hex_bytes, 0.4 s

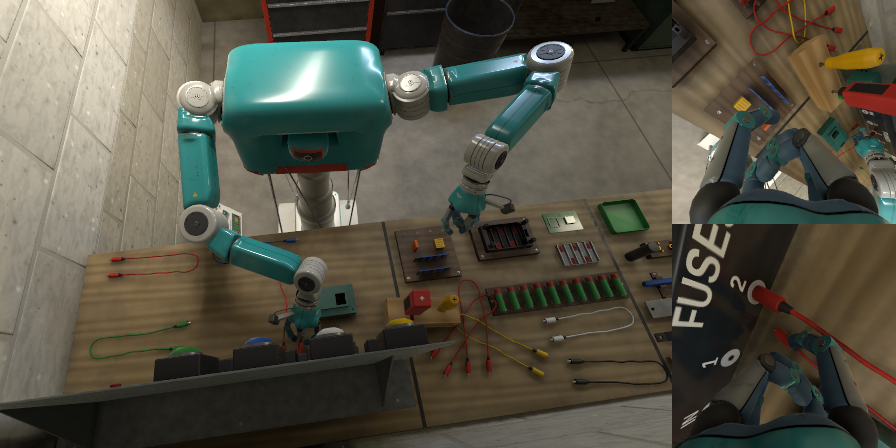R -83 961 105, -15 80 -59, 20 61 77, 0, tips 0 22 80, 15 0 123, 0 -7 98, -15 0 123. L 314 797 351, -7 89 -44, 22 -42 -88, 0, tips 0 -22 80, 15 0 123, 0 8 98, -15 0 123. Base. Camera 1860, 1 91 42, 100 -1 0

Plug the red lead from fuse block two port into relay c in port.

7F680E84A800800800FFF800800800800800800800800800800800800800800800800800800FFF800800800800800800800800800800800800800800800
